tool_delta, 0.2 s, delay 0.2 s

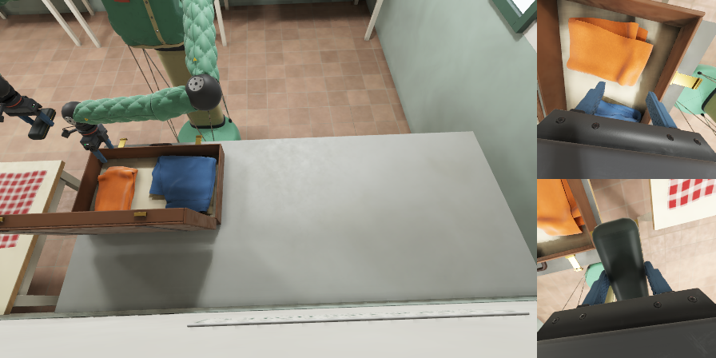R -964 822 665, 0 100 0, -100 0 -3, 60. L -719 914 573, 0 98 -21, -3 21 98, 72. Base. Camera 1894, -2 90 43, 100 2 0

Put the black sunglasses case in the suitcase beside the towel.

R500500500500500500490 L452470467479500500500 B500500500
